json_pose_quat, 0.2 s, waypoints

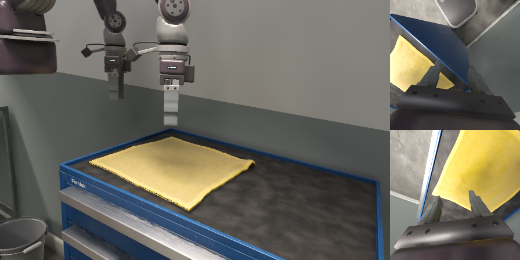R 247 -472 156, -3 -7 -100, 71 71 -7, 64. L 332 -125 139, -4 -11 -99, 70 70 -11, 64. Camera -176 -911 307, 72 63 -28, 67 -74 8
{"right": {"position": [0.247, -0.472, 0.156], "rotation": [0.001, 0.382, 0.923, -0.039], "gripper": 0.064}, "left": {"position": [0.332, -0.125, 0.139], "rotation": [0.001, 0.382, 0.922, -0.058], "gripper": 0.064}}

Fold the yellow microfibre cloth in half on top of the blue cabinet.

{"right": {"position": [0.242, -0.482, 0.149], "rotation": [-0.002, 0.457, 0.888, -0.048], "gripper": 0.060}, "left": {"position": [0.317, -0.141, 0.133], "rotation": [0.000, 0.453, 0.889, -0.072], "gripper": 0.060}}
